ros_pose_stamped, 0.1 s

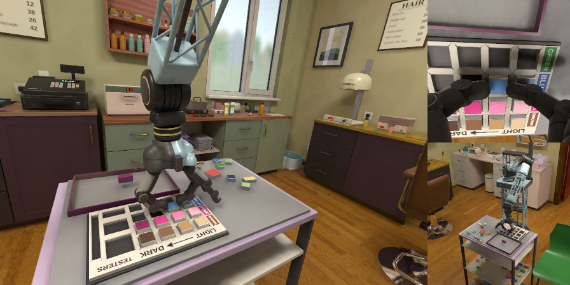R 692 278 30, -2 -7 -100, -15 -99 8, 20, tips 0 -24 158, 30 110 168, 0 20 160, -30 110 168. Base. Camera 301 490 329, 73 -62 -28, -62 -78 8
pose: {position: {x: 0.6916, y: 0.2781, z: 0.0298}, orientation: {x: 0.997, y: -0.074, z: -0.005, w: 0.037}}
gripper: {position: 0.0203}
thumb: {thumb_x: 0.0000, thumb_y: -0.0236, thumb_z: 0.1578}
index: {index_x: 0.0303, index_y: 0.1099, index_z: 0.1677}
middle: {middle_x: 0.0000, middle_y: 0.0199, middle_z: 0.1601}
ring: {ring_x: -0.0303, ring_y: 0.1100, ring_z: 0.1679}
base: {forward: 0.0000, left: 0.0000, turn_left: 0.000}

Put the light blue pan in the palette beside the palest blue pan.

pose: {position: {x: 0.6914, y: 0.2779, z: 0.0300}, orientation: {x: 0.997, y: -0.074, z: -0.005, w: 0.037}}
gripper: {position: 0.0055}
thumb: {thumb_x: 0.0000, thumb_y: -0.0216, thumb_z: 0.1564}
index: {index_x: 0.0303, index_y: 0.1139, index_z: 0.1657}
middle: {middle_x: 0.0000, middle_y: 0.0178, middle_z: 0.1591}
ring: {ring_x: -0.0303, ring_y: 0.1140, ring_z: 0.1659}
base: {forward: 0.0001, left: 0.0000, turn_left: 0.000}
